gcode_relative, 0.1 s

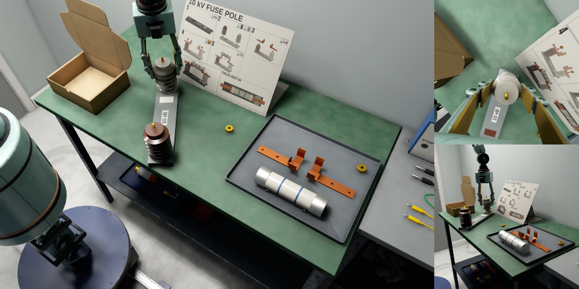R 602 -174 114, -1 0 -100, 69 -72 0, 77. Base. Camera -73 -871 918, 49 35 -80, 55 -83 -3

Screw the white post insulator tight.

G91 G1 X-0.3 Y0.1 Z-0.2 A0.1 B0.2 C-8.8 S71.6
